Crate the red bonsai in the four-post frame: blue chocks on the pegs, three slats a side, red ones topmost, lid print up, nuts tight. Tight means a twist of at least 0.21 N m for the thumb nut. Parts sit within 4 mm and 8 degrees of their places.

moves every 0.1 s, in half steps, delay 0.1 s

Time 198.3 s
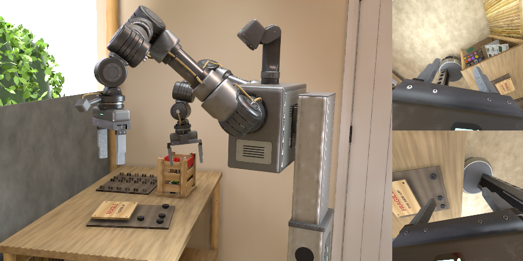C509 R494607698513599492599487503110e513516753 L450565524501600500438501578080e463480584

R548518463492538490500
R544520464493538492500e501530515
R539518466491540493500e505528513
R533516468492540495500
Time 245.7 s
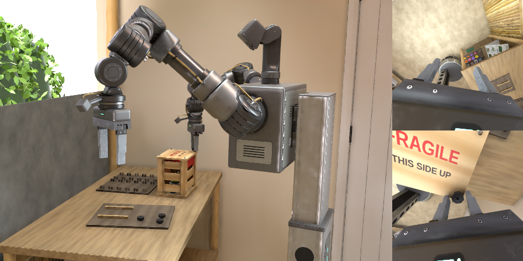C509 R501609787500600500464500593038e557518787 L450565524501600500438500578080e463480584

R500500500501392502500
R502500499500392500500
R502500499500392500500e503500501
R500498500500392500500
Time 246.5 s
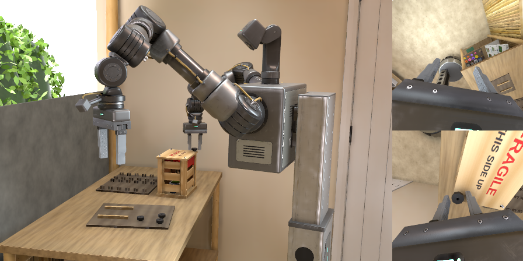C509 R501609787500600500405500468038e558517787 L450565524501600500438501578080e463480584

R500500500501392502500e503506503
R500498500500392500500
R501500502500392500500
R500500500500390500500e500500500
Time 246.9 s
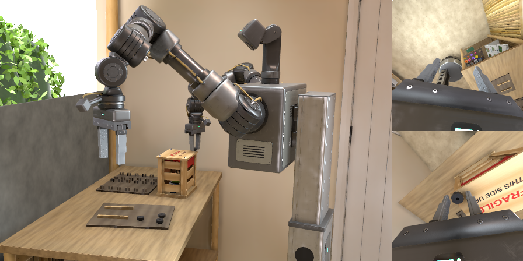C509 R501609787500600500461500408038e558517787 L450565524501600500438501578080e463479584

R500500500500390500500
R500498500500406500462
R500500500500476500500
R499500498500554500500
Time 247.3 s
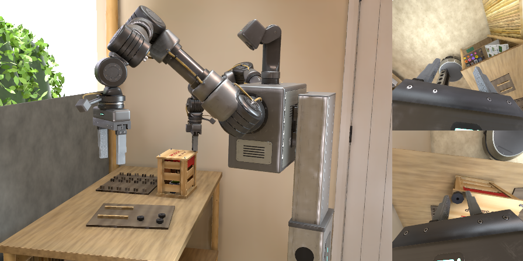C509 R501609787500600500516500401032e558517787 L450565524501600500438501578080e463480584

R500500500500598500500
R500500500500608500500
R500500500500610500500
R500500500500610500500
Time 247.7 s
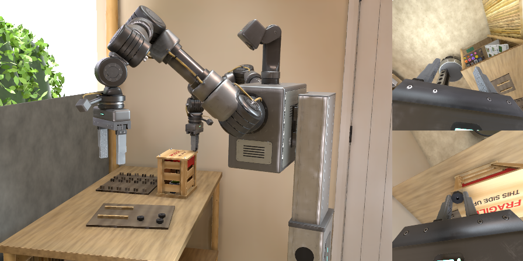C509 R501609787500600500447500415026e559520788 L450565524501600500438501578080e463480584

R500500500500610500500
R500500500500604500500e501508502
R500500500500580500500
R500500500500556500500
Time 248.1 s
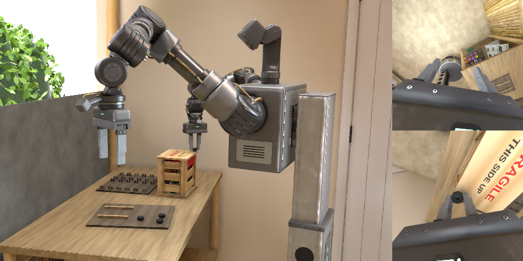C509 R501609787500600500405500468026e559523789 L450565524501600500438500578080e463480584

R500500500500540500500e499494498
R500500500500536500500
R500500500500536500500e499490498
R500500500500540500500
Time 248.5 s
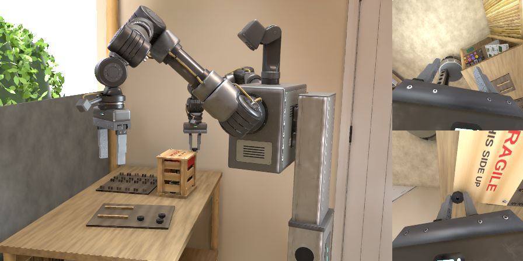C509 R501609787500600500400500495026e559522788 L450565524501600500438500578080e463479584

R500500500500564500500
R500500500500590500500e503504501
R500500500500604500500e499494498
R500500500500608500500
